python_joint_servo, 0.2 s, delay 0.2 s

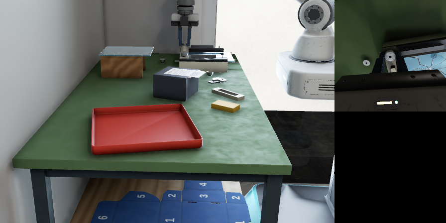R joints 26 34 104 0 43 -115, 538 -232 76, 0 0 -100, -100 2 0, 24. Torso joints 484. Base. Camera 428 1509 402, 10 -93 -34, -99 -11 0
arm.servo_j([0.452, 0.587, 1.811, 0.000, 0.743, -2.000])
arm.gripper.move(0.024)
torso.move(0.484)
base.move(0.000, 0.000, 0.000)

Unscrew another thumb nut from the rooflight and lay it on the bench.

arm.servo_j([0.450, 0.587, 1.809, -0.010, 0.752, -2.838])
arm.gripper.move(0.039)
